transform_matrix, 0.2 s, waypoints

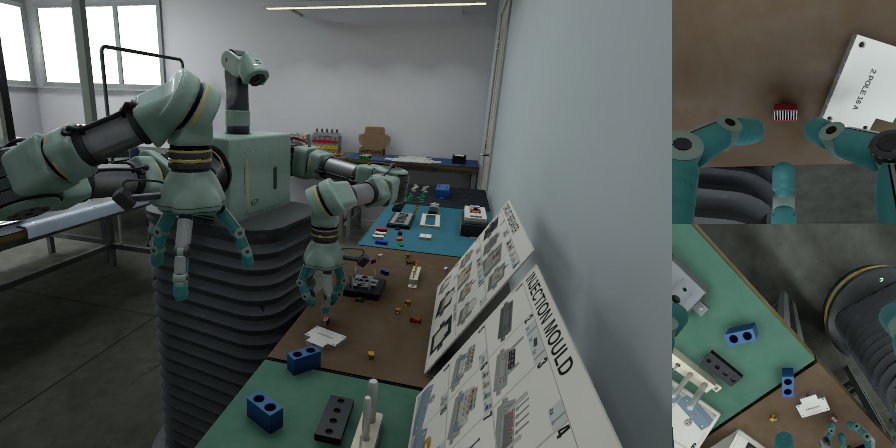R 313 -478 241, 0 0 -100, -49 87 0, 142, tips 0 -82 147, 71 41 147, -71 41 147. L 354 -134 52, 0 0 -100, 61 -79 0, 35, tips 0 26 146, 22 -13 145, -21 -12 145. Base. Camera 762 -942 485, -41 87 -26, 90 44 4
right matrix: -0.872 -0.489 0.003 0.313 -0.489 0.872 -0.001 -0.478 -0.003 -0.003 -1.000 0.241; gripper: 0.142; thumb: 0.000 -0.082 0.147; index: 0.071 0.041 0.147; middle: -0.071 0.041 0.147
left matrix: 0.791 0.612 -0.001 0.354 0.612 -0.791 0.004 -0.134 0.002 -0.004 -1.000 0.052; gripper: 0.035; thumb: 0.000 0.026 0.146; index: 0.022 -0.013 0.145; middle: -0.021 -0.012 0.145
base: 0.000 0.000 0.000

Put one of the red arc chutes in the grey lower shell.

right matrix: -0.873 -0.489 0.004 0.314 -0.489 0.873 -0.001 -0.477 -0.003 -0.003 -1.000 0.241
left matrix: 0.791 0.612 0.002 0.355 0.612 -0.791 -0.001 -0.135 0.001 0.002 -1.000 0.049; gripper: 0.025; thumb: 0.000 0.021 0.145; index: 0.015 -0.009 0.143; middle: -0.014 -0.008 0.143
